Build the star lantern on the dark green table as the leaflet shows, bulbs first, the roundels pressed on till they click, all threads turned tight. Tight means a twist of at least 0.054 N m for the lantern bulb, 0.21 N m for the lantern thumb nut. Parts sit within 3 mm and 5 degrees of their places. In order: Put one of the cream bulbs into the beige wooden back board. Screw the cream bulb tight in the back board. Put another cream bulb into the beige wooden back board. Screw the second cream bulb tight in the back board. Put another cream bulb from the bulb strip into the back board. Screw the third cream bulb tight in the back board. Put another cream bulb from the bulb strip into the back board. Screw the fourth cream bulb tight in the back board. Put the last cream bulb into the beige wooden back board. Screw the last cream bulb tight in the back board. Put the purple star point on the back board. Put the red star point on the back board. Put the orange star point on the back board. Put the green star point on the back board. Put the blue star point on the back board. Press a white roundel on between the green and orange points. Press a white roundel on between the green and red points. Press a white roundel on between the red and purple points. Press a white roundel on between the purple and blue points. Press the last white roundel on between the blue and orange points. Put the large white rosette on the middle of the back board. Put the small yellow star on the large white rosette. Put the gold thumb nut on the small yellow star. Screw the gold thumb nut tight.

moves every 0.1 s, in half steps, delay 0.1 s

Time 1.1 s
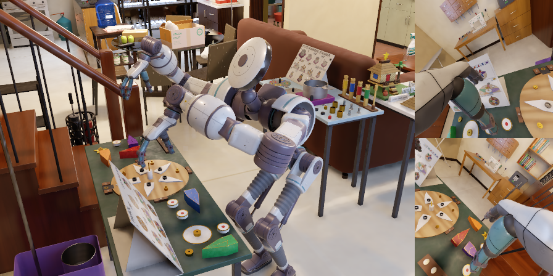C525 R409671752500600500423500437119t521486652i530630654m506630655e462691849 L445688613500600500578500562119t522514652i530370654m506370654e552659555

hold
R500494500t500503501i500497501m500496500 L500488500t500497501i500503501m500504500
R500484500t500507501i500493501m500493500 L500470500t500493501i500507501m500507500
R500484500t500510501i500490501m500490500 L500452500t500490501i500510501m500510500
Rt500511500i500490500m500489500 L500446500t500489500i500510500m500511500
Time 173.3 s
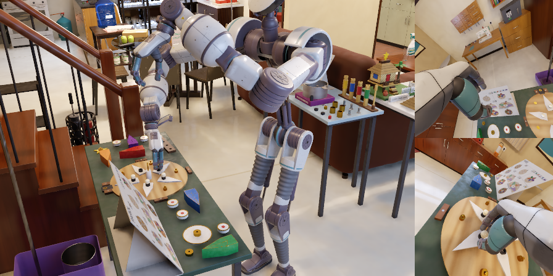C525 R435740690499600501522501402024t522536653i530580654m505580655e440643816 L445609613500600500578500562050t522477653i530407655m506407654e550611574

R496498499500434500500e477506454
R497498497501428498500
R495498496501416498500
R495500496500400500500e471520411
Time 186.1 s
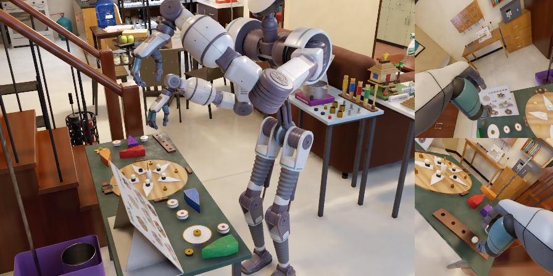C525 R429731779500600500421500439038t521529653i530587654m506587654e552717818 L445609613500600500578500562050t522477653i530407655m506407654e550611574

R502526501
R501512498
R500504500
R500502500
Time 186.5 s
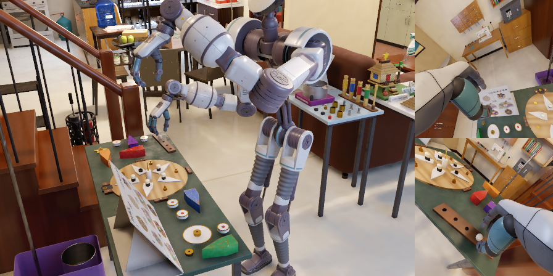C525 R430736779500600500421500439038t521529653i530587654m506587654e553717817 L445609613500600500578500562050t522477653i530407655m506407654e550611574

R500502500
hold
hold
R499516497t500503500i500498500m500497500
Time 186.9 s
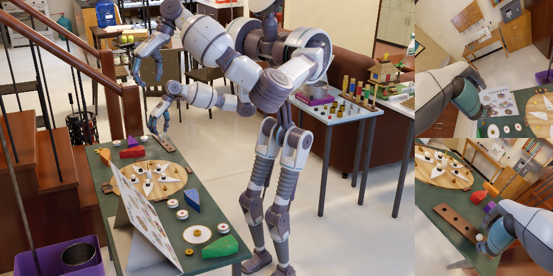C525 R430736779500600500421500439038t521529653i530587654m506587654e554717817 L445609613500600500578500562050t522477653i530407655m506407654e550611573

R500532496t500505500i500496500m500495500
R500534496m500495500
R501524498500502500500t500504500i500496500
R500514500t500501500i500499500m500499500
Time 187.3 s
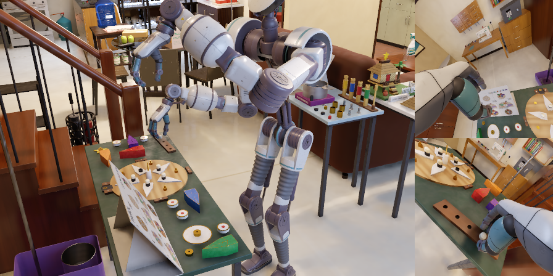C525 R430743779500600500420500440029t521533653i530583654m506582654e555718815 L445609613500600500578500562050t522477653i530407655m506407654e550611573

R500506500500500500500t501507499i500496499m500498499
R500502500t500501500i500499500m500499500
Rt500503500i500498500m500498500
Rt500497501i500502501m500501501
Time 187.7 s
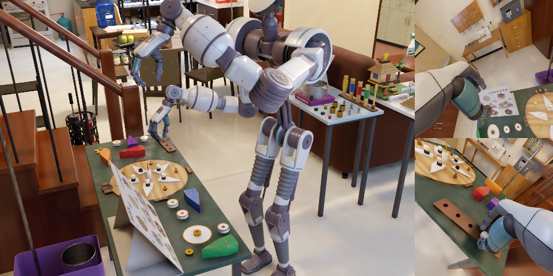C525 R430743779500600500420500440025t522535653i530581655m506581655e556718815 L445609613500600500578500562050t522477653i530407655m506407654e550611573

Ri500500501
Rt500500501m500498500
R498500499t500504500i500496500m500494500
Rt500506500i500494500
Rt500506500i500494500m500495500
Rt500505500i500494500m500494500
